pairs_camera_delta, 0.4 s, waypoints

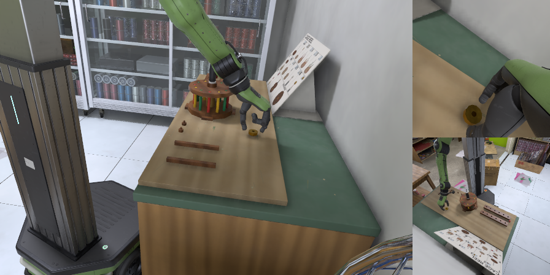R 151 -32 891, -6 88 48, 99 13 -10, 25, tips 15 19 125, 15 74 126, 7 43 75, -10 40 66. Base. Camera 1169, 7 -88 -48

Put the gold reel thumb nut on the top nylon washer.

position x=+1 y=+9 z=+9 rotation rx=-0.3 ry=+0.0 rz=-0.3 grip=-1 thumb thumb_x=+0 thumb_y=+0 thumb_z=+0 index index_x=+0 index_y=+0 index_z=+0 middle middle_x=+0 middle_y=+0 middle_z=+0 ring ring_x=+0 ring_y=+0 ring_z=+0 | base forward=+0 left=+0 turn_left=+0.0
